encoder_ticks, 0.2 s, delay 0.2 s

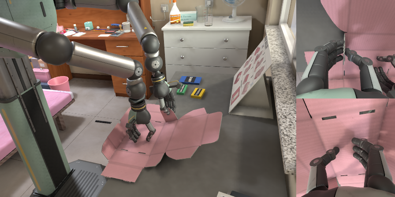R joints 77 3 -118 59 -59 3 -28, 564 -35 781, -1 0 -100, -100 3 1, 35, tips 0 -26 145, 23 24 147, 0 27 147, -23 27 147. L joints 84 18 -118 73 -48 -6 -125, 637 111 828, 23 -7 -97, -3 -100 6, 0, tips 0 4 143, 23 -11 146, 0 -11 146, -23 -13 143. Torso joints 812. Base. Camera 935 -779 1439, -35 80 -49, 93 35 -10
2924,2079,711,2719,1372,2079,1729,35,0,-26,145,23,24,147,0,27,147,-23,27,147,2999,2253,701,2874,1498,1975,627,0,0,4,143,23,-11,146,0,-11,146,-23,-13,143,812,0,0,2048

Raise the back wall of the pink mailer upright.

2914,2071,705,2700,1378,2077,1728,41,0,-33,147,23,24,147,0,26,147,-23,26,147,2982,2331,682,3055,1597,1770,669,0,0,-15,130,23,7,139,0,0,141,-23,-13,142,812,0,0,2048
